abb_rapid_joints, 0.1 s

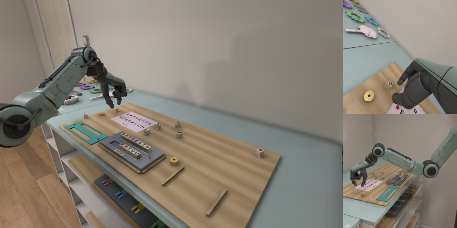R joints -80 28 89 -9 -79 9, 208 669 928, 5 3 -100, 35 94 4, 14, tips 20 33 149, 21 79 150, 8 53 89, -13 48 79. Torso joints 656. Base. Camera 558 -117 1220, -9 91 -40, 100 10 -1
MoveAbsJ [-80.4,28.4,88.8,-8.7,-78.6,8.9], vmax, fine, tool0;
g_MoveTo 13.8;
Set_thumb [19.6,32.8,148.5];
Set_index [20.7,79.0,149.9];
Set_middle [8.0,52.5,89.3];
Set_ring [-13.2,48.5,79.3];
Set_torso [655.8];
Set_base [0.0,0.0,0.0];

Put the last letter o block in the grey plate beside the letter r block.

MoveAbsJ [-80.5,29.2,85.2,-6.9,-74.4,9.6], vmax, fine, tool0;
g_MoveTo 14.2;
Set_thumb [19.5,32.9,148.5];
Set_index [20.5,79.0,149.8];
Set_middle [7.9,52.5,89.4];
Set_ring [-13.3,48.6,78.7];
